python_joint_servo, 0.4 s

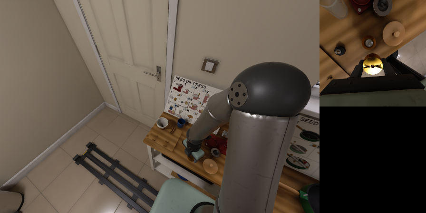R joints -31 27 3 143 -29 17 -87, 295 141 884, 0 -15 -99, -50 -85 13, 52. Torso joints 580. Base. Head 29 49. Camera 0 189 1588, 57 32 -75, 49 -87 0
arm.servo_j([-0.546, 0.472, 0.054, 2.487, -0.504, 0.304, -1.526])
arm.gripper.move(0.052)
torso.move(0.580)
base.move(0.000, 0.000, 0.000)
head.move(0.513, 0.856)

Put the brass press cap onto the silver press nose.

arm.servo_j([-0.710, 0.502, 0.057, 2.251, -0.493, 0.917, -1.529])
arm.gripper.move(0.042)
